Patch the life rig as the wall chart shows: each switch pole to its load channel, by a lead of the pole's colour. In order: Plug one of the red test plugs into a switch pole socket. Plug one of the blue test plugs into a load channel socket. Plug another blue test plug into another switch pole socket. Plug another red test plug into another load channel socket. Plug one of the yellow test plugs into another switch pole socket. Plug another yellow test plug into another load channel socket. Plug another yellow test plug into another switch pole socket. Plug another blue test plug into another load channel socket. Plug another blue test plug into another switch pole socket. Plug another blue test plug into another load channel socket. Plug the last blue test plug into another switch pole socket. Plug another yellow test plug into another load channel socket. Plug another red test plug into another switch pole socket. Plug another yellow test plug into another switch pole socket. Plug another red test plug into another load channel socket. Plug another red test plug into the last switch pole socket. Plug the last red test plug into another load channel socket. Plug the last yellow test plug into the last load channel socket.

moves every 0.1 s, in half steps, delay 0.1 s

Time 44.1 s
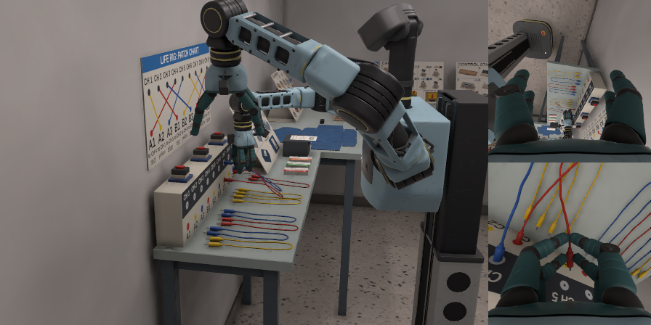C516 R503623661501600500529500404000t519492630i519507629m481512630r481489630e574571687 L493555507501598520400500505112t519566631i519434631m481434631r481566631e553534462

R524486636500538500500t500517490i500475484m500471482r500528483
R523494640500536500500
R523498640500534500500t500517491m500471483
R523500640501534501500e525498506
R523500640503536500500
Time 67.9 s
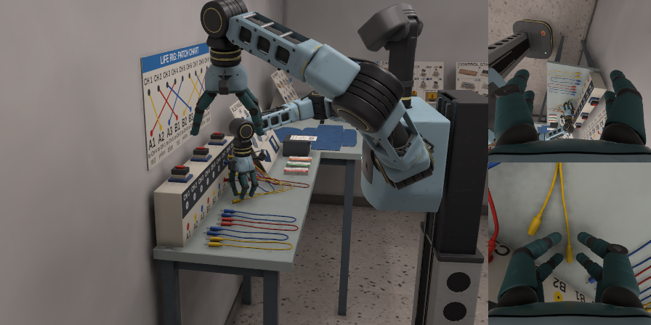C516 R501649660502600501555500416022t519481631i519519631m481518631r481482631e571578685 L493555508501598520400500505112t519566631i519434631m481434631r481566631e553534462

R500530500
R503524500
Rt500504501i500494500m500494500r500505500
Rm500495500
Rt500504500i500494500m500495500r500505500
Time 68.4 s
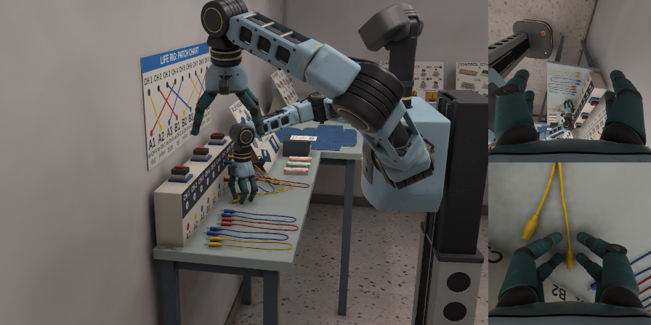C516 R501652659501600501555500416016t519484631i519515631m481516631r481484631e571579685 L494555507501598520400500505112t519566631i519434631m481434631r481566631e553534462

Ri500496499m500496499r500503499
Rt500510496i500485494m500485494r500514494
R501504501t500517492i500475486m500474487r500525487
Rt500519490i500473483m500471483r500529483
R503492500i500477486m500471484
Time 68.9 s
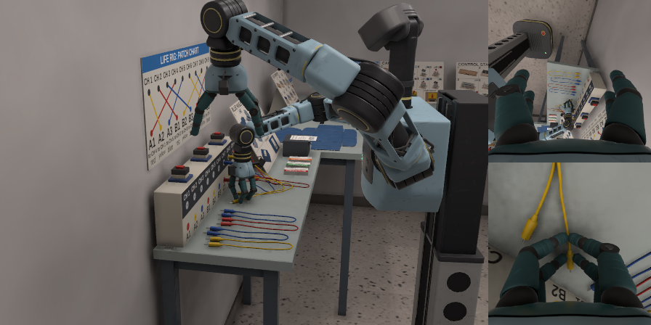C516 R501652660501600501555500416000t519491629i519505628m481512630r481489630e571579685 L493555508501598520400500505112t519566631i519434631m481434631r481566631e553534462

R503482500i500478486m500471483
R501464499501504499500t499515492
R503448497500510500500e503480503
R503434494500528500500e501476501
R502430487500548500500
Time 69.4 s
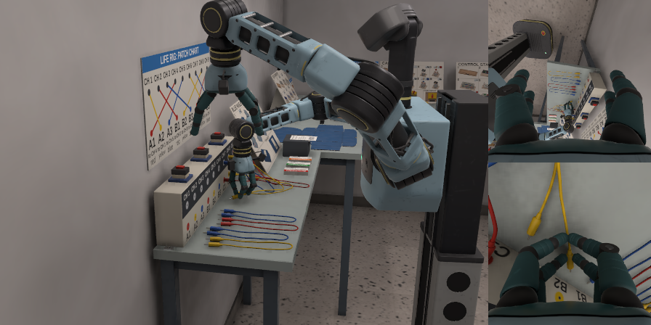C516 R501645659501600501550500413000t519491629i519505628m481511630r481489630e572577686 L493555508501598520400500505112t519566631i519434631m481434631r481566631e553534462

R495442466500566500500
R485460448500576500500
R477484436500578503500
R475504438500572503500
R479520453500562503500
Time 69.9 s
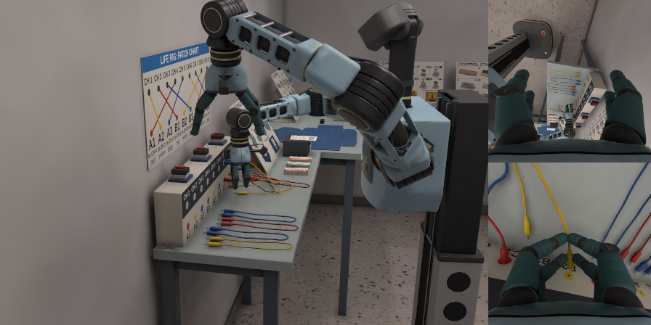C516 R498638650500600501502501400000t519491629i519505628m481511630r481489630e567575683 L493555508501598520400500505112t519566631i519434631m481434631r481566631e553533462

R485528473499550501500
R485526490499532501500e479504487
R483516500499518501500
hold
hold
